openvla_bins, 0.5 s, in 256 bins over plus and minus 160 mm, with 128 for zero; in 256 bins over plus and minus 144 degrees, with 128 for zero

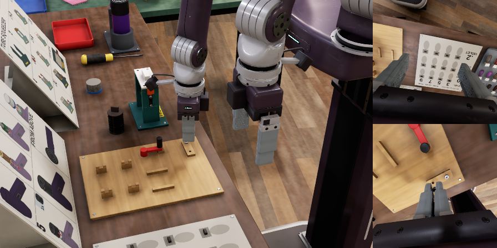R 6 25 1210, 0 82 57, 4 -57 82, 8. L 114 26 866, 0 82 58, 29 55 -78, 94. Base. Camera 767, 0 -82 -57

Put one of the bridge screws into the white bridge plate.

92 44 138 128 122 124 0 128 128 128 128 128 128 255 128 128 128
